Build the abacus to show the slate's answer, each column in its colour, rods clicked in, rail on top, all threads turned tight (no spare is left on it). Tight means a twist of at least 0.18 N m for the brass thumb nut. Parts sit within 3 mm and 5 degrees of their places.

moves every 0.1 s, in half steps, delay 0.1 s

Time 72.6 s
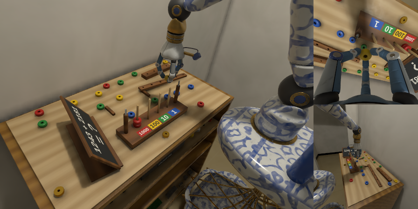C540 R518600407499600501416500446026t500478646i517510646m482510646e586502385

R436506393498528500500
R452506418498520500500
R469504449498512502500
R485502477498506502500
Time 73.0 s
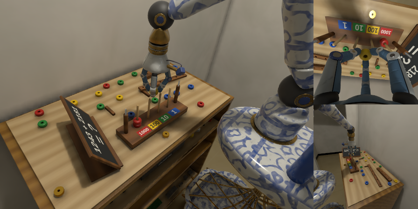C540 R507601388500600501408500461026t500478646i517510646m482510646e579505381

R497500495
hold
hold
hold
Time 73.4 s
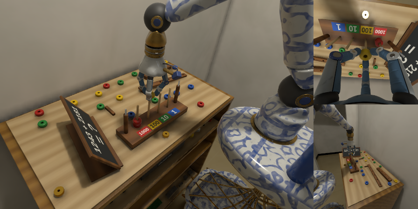C540 R505601385499600501407499464026t500478646i517510646m482510646e578505380

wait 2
R498506500
R498512500
R500516500
R500520500
